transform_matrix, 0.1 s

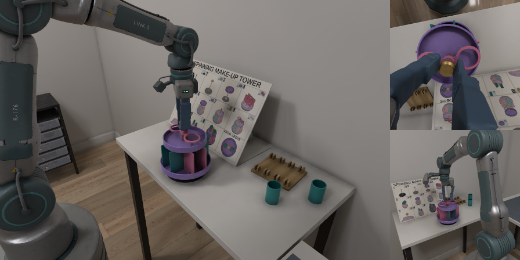R 493 26 976, -1 1 -100, 40 92 0, 27. Base. Camera 98 -618 1370, 49 72 -49, 82 -57 -2
matrix: -0.918 0.397 -0.009 0.493 0.397 0.918 0.008 0.026 0.012 0.004 -1.000 0.976; gripper: 0.027
base: 0.000 0.000 0.000

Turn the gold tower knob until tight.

matrix: -0.631 0.776 -0.006 0.499 0.776 0.631 0.012 0.022 0.013 0.003 -1.000 0.976; gripper: 0.000
